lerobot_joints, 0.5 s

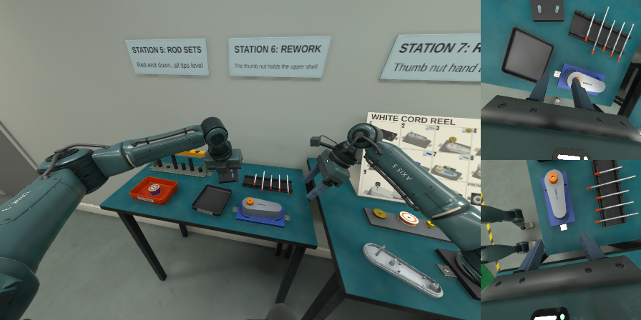R joints 66 29 -49 79 -97 96 -49, 543 -116 172, -1 44 -90, 100 2 0, 68. L joints 82 39 -79 96 73 -83 -118, 548 152 164, 30 -9 -95, 8 -99 12, 43. Torso joints 404. Base. Camera 116 19 530, 82 18 -55, 21 -98 0
{"right_j1.pos": 65.9, "right_j2.pos": 28.6, "right_j3.pos": -49.0, "right_j4.pos": 79.1, "right_j5.pos": -96.9, "right_j6.pos": 95.7, "right_j7.pos": -49.0, "right_grip.pos": 62, "left_j1.pos": 82.3, "left_j2.pos": 38.6, "left_j3.pos": -78.5, "left_j4.pos": 95.7, "left_j5.pos": 73.1, "left_j6.pos": -82.9, "left_j7.pos": -118.2, "left_grip.pos": 39, "t1.pos": 403.7, "forward.pos": 0.0, "left.pos": 0.0, "turn_left.pos": 0.0}

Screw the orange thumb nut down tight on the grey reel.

{"right_j1.pos": 65.9, "right_j2.pos": 28.5, "right_j3.pos": -49.0, "right_j4.pos": 79.1, "right_j5.pos": -96.9, "right_j6.pos": 95.7, "right_j7.pos": -49.0, "right_grip.pos": 62, "left_j1.pos": 82.1, "left_j2.pos": 40.8, "left_j3.pos": -77.6, "left_j4.pos": 97.5, "left_j5.pos": 72.3, "left_j6.pos": -81.9, "left_j7.pos": -116.4, "left_grip.pos": 39, "t1.pos": 403.7, "forward.pos": -0.2, "left.pos": -0.1, "turn_left.pos": 0.0}
